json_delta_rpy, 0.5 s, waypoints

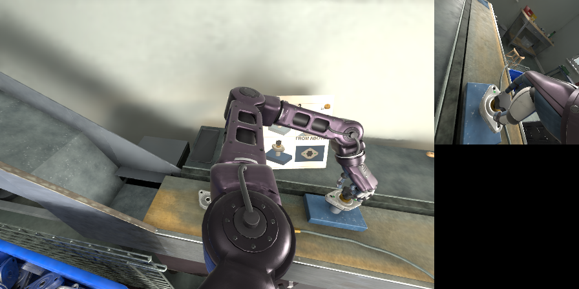R -210 -480 128, 1 -1 -100, -85 52 -1, 30, tips 12 10 104, 13 68 106, 6 37 62, -8 34 54, -18 33 49. Base. Head -72 42. Camera 75 -83 579, 23 -70 -67, -95 -31 0

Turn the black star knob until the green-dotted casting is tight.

{"arm": {"position": {"x": -0.2, "y": 1.4, "z": 0.2}, "rotation": {"roll": 0.2, "pitch": 0.5, "yaw": 50.0}, "thumb": {"thumb_x": -0.2, "thumb_y": 0.1, "thumb_z": 0.2}, "index": {"index_x": 0.1, "index_y": 0.1, "index_z": 0.0}, "middle": {"middle_x": 0.0, "middle_y": 0.0, "middle_z": 0.2}, "ring": {"ring_x": 0.0, "ring_y": 0.1, "ring_z": 1.1}, "little": {"little_x": 0.0, "little_y": 0.2, "little_z": 1.0}}, "base": {"forward": 0.0, "left": 0.2, "turn_left": 0.0}, "head": {"pan": 0.1, "tilt": 0.0}}
